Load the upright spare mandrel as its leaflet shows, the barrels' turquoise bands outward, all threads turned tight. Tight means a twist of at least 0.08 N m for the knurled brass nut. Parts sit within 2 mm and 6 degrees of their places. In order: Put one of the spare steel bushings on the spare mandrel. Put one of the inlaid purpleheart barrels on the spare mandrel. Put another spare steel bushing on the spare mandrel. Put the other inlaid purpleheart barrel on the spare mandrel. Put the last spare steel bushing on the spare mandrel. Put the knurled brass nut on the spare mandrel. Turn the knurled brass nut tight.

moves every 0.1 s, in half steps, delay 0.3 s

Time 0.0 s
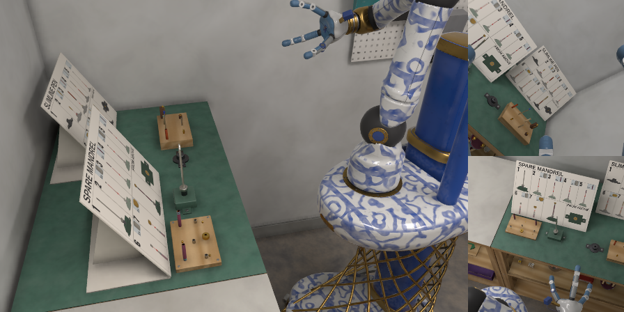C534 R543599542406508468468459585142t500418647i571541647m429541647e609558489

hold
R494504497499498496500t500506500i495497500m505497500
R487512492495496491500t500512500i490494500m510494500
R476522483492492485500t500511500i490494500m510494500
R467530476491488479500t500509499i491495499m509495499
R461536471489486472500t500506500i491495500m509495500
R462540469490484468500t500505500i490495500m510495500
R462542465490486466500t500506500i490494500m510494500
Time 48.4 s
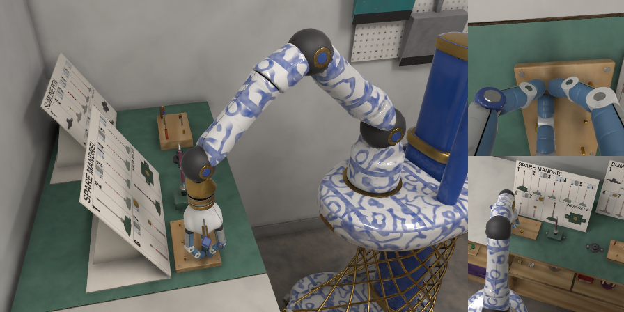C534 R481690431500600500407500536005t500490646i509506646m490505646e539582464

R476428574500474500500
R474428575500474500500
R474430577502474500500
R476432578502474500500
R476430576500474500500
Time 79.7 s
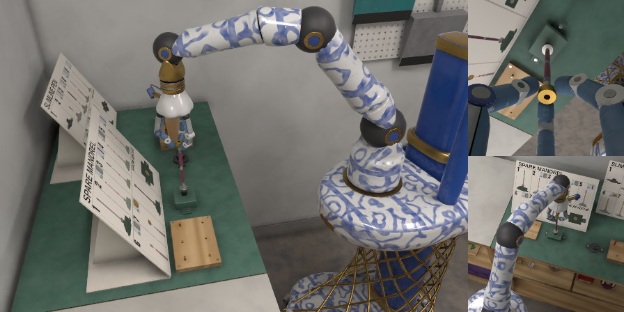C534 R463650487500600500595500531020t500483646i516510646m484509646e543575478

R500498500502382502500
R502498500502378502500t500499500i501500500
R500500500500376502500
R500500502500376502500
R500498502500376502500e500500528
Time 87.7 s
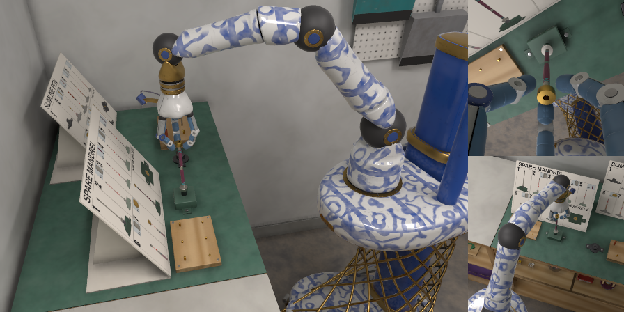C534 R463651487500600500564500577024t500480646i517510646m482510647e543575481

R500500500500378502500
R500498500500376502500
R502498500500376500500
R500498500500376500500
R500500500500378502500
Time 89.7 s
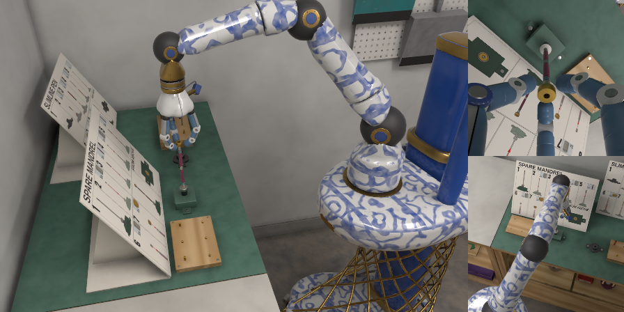C534 R463651487501600500556500417024t500480646i517510646m482510647e542576503

R500500502500470500500
Rt500505500i496498500m501500499
Rt500505500i496498500
Rt500502499i497498499m505497498
Rt500506497i491495495m512493495
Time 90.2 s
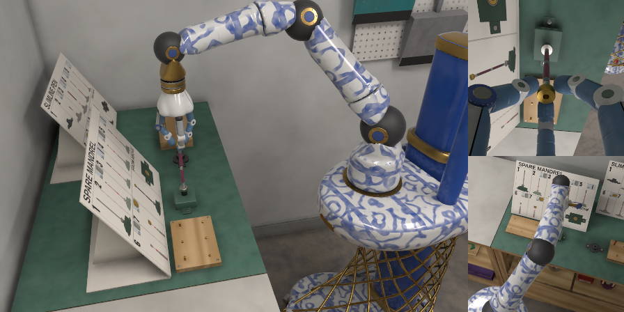C534 R463651487500600500598500480018t500484646i515508646m485509647e541578508

Rt500511494i486491491m518490491
R500500500500508500500t500512493i484491490m518490490
R500500500500550500500t500508496i489495494m512493494
R500500500500594500500
R500500500500618500500t500508496i488495493m512493493
R500500500498624498500t500509495i486493492m514492492
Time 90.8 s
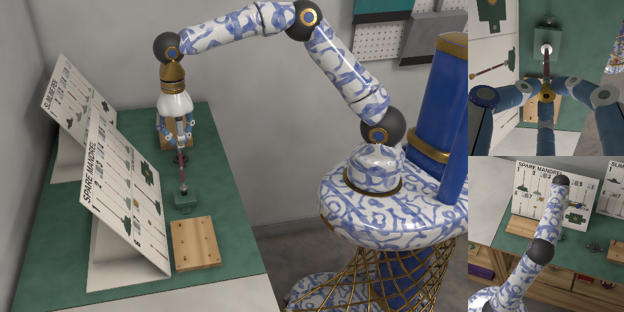C534 R463651487500600500598500478013t500486646i513507646m487508646e541579508

R500500500498624498500t500511494i485493491m516491491
R500500500500622498500i484492491m516490491
R500500498500622498500
R498500498500624498500i483493491
R498500500498624498500
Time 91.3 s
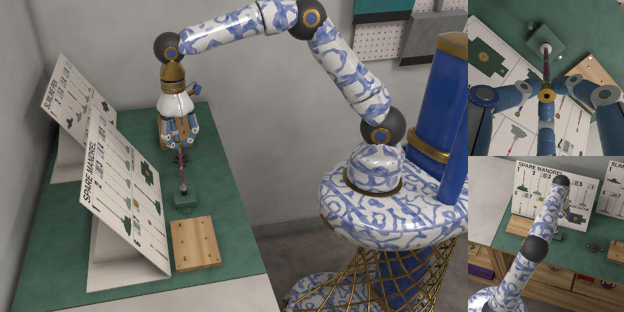C534 R463651488500600500536500407013t500486646i514507646m487508646e542576502

R498500500500624500500
R498500500500624500500
R498500500500622498500
R498500500498622498500m514491492e500500488
R498502500498624498500
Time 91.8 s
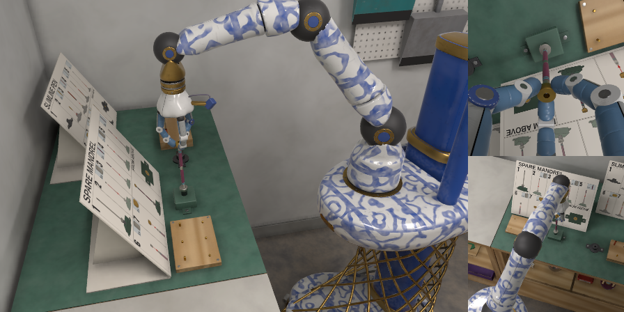C534 R463651487500600500433500426013t500486646i514506646m488507646e543574496

R498502500500624500500
R498502500500624498500
R498502500498624498500
R498502500498622498500
R500502500500622500500
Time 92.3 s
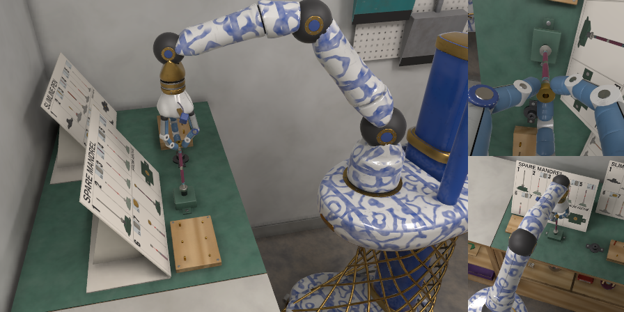C534 R463651487500600500404500527013t500485646i513506646m487506646e543574491

R500502500500624500500
R500502500500624498500
R498502500500624498500
R498502500500624498500
R500502500500622498500
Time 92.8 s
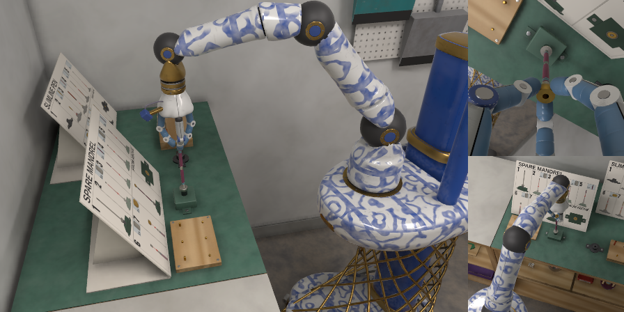C534 R463651487500600500481500598013t500485646i513506646m486506646e543574485

R500502500500622498500
R500502500500616500500
R500502500500574500500
R498502498500528500500
R498502500500504500500
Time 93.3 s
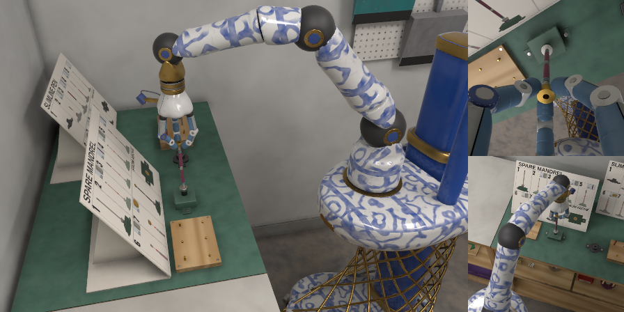C534 R463651488500600500579500561013t500486646i512507646m486507646e542575479

Rm516492491
Rt500509496i488495493m512494494
Rt500503499i496498498m504498498
Rt500499500i501500500m499500500
Rt500498500i501500500m499500500
Rt500498500i501501500m499500500
R500502500t500498500i501501500m498501500
Rt500498500i502501500
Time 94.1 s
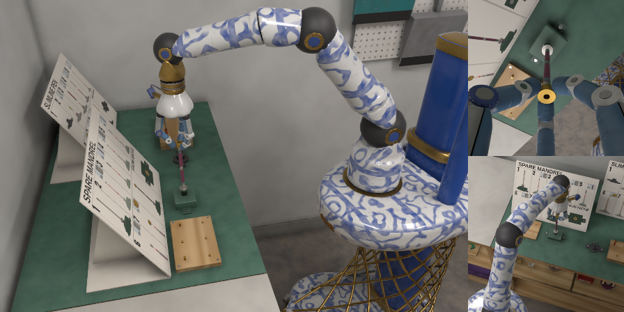C534 R463651487500600500595500531015t500485646i514508646m486508647e543575478

hold
Rt500499500m499501500
Rt500498500i501501500
R500500500500492500500i501501500
R500500500500454500500t500498501
R500498500500410502500e501496522
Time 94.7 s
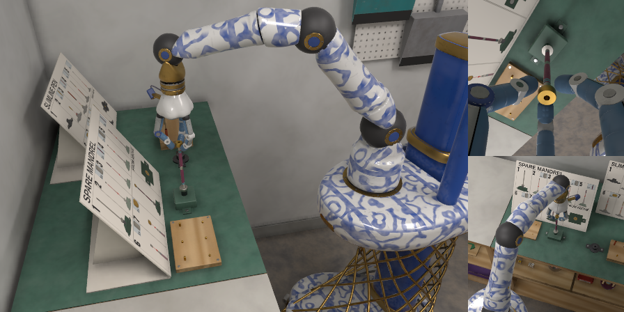C534 R463651487500600500595500532022t500482646i516509646m483509647e542575478

R500498500500386502500
R502498500500382502500
R500500500502382502500
R500500500502382502500
R500500500500382500500
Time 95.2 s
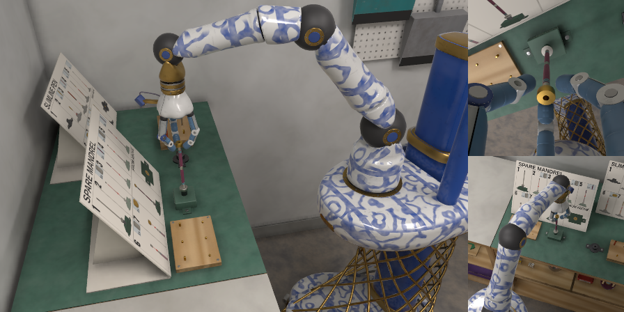C534 R463651487500600500557500582024t500479647i517510646m483510647e543574481

R500498500500382500500
R500500502500382502500
R502500500500382502500
R502500500500382502500
R500498500502382500500
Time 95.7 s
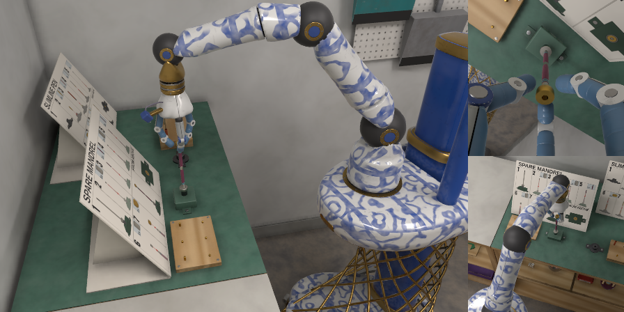C534 R462651487500600500456500590024t500479647i517510646m483510647e543574486

R500498500502382500500e497502526
R500500500500382500500
R500500502500382502500
R500500500500388502500t500503500i498499501m503498500
R500498498500428500500t500506500i496498501m505497500
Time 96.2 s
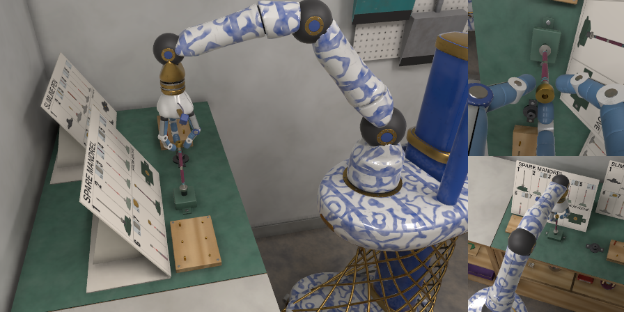C534 R463651487500600501400500506024t500479647i517510646m483510647e543574491

R500500500500472500500i496498500m505497500
Rt500506500i495497500m505497500
Rt500500499m501500499
Rt500509495i489493493m511494493
Rt500518490i479488485m521488485
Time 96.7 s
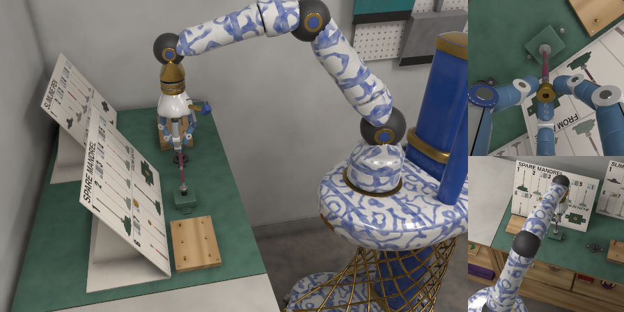C534 R463651487500600500417500445016t500484647i514508647m486507647e543574495

Rt500521489i476486483m524486484
R500498500500508500500t500517491i481489487m519489488
R500498500500544500500i481488488
R500498500500582498500
R500498500500602498500t500518491i480487486m520488487
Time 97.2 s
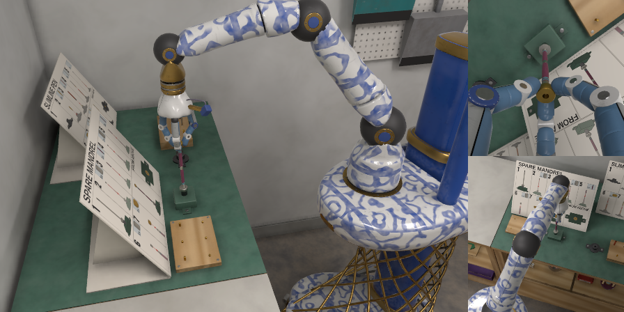C534 R463651487500600500416500445013t500485646i512508646m488507646e543574495

R500498500498606500500t500520489i477486483m522486484
R500498500500608500500t500522487i475485481m525485482
R500498498500608498500t500523487i474484480m525485481
R498500498500608498500
R498500498500608500500i475484481
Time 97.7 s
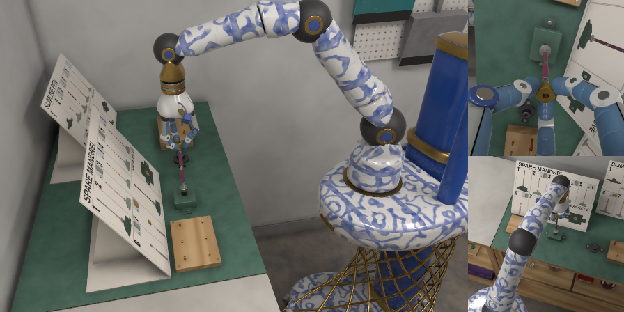C534 R463651488500600500402500519013t500485646i512507646m488506646e543574491

R498498498500608500500
R498498498498608500500
R498500498498608500500
R498500498500604500500
R498500498500592498500e499502490
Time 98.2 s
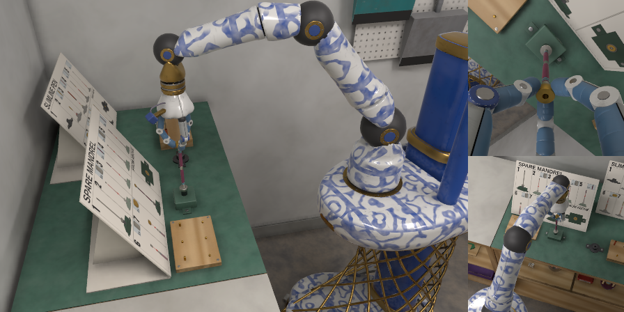C534 R463651488500600500460500592012t500485646i512508646m488506646e543574486

R498500500500582498500
R496500499500574500500
R498500500500568500500
R498500500500544500500i473487481m523480481
hold
